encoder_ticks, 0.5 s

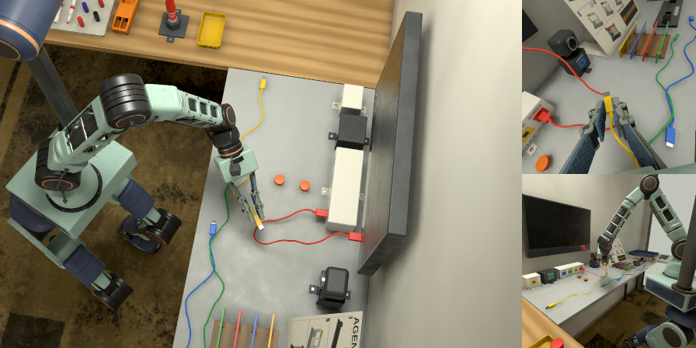R joints -36 30 19 122 101 -60 144, 465 214 117, 66 -38 -65, -49 -87 0, 14. Torso joints 314. Base. Camera 735 -241 1721, -18 32 -93, 83 56 3
1643,2392,2263,3432,3197,1371,3683,14,314,0,0,2048

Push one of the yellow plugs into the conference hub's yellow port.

1641,2382,2269,3450,3021,1480,3643,0,314,0,0,2048
